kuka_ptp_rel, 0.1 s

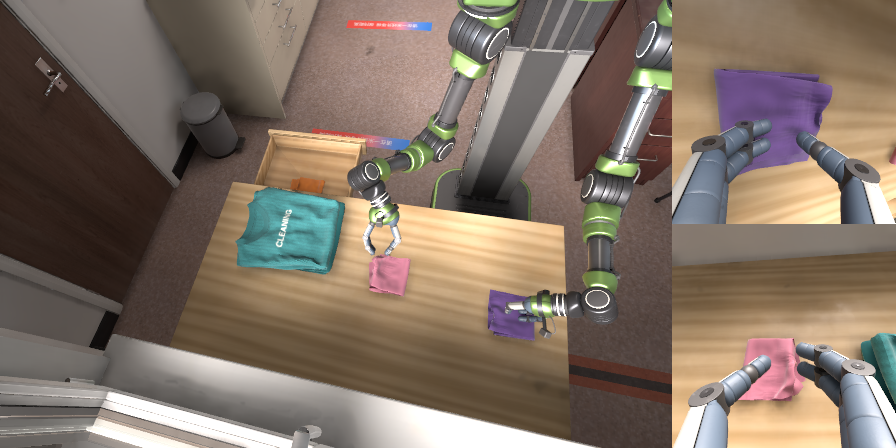R joints 37 10 110 59 -105 58, 570 -402 922, 70 1 -71, 3 -100 2, 27, tips 0 -23 146, 12 21 147, -12 21 147. L joints -6 33 63 59 -87 98, 660 22 823, 0 -34 -94, 1 -94 34, 27, tips 0 22 145, 12 -21 146, -12 -22 146. Torso joints 568. Base. Camera 1013 -312 2022, -41 -20 -89, -22 97 -11

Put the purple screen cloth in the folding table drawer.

R: GRIP(27.0)
L: GRIP(26.8)
